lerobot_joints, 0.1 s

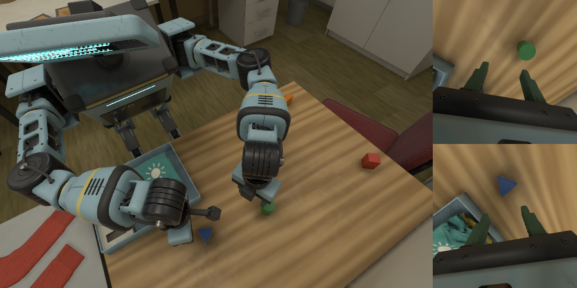R joints 133 6 -87 57 95 -96 -19, 637 -35 862, 0 2 -100, 94 -34 0, 59. L joints 138 20 -98 61 102 -92 -27, 660 162 865, 0 0 -100, 92 38 0, 59. Torso joints 254. Base. Camera 814 -8 1456, -51 24 -83, 51 86 -6
{"right_j1.pos": 133.3, "right_j2.pos": 6.2, "right_j3.pos": -87.2, "right_j4.pos": 56.9, "right_j5.pos": 94.6, "right_j6.pos": -95.5, "right_j7.pos": -18.8, "right_grip.pos": 53, "left_j1.pos": 138.4, "left_j2.pos": 19.8, "left_j3.pos": -97.8, "left_j4.pos": 60.6, "left_j5.pos": 101.7, "left_j6.pos": -92.5, "left_j7.pos": -27.3, "left_grip.pos": 54, "t1.pos": 253.5, "forward.pos": 0.0, "left.pos": 0.0, "turn_left.pos": 0.0}

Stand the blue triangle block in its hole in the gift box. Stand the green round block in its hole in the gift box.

{"right_j1.pos": 132.4, "right_j2.pos": 1.6, "right_j3.pos": -87.9, "right_j4.pos": 49.1, "right_j5.pos": 93.6, "right_j6.pos": -94.9, "right_j7.pos": -20.2, "right_grip.pos": 56, "left_j1.pos": 137.6, "left_j2.pos": 19.7, "left_j3.pos": -99.6, "left_j4.pos": 56.5, "left_j5.pos": 101.5, "left_j6.pos": -91.4, "left_j7.pos": -28.1, "left_grip.pos": 58, "t1.pos": 253.7, "forward.pos": 0.0, "left.pos": 0.2, "turn_left.pos": 0.0}
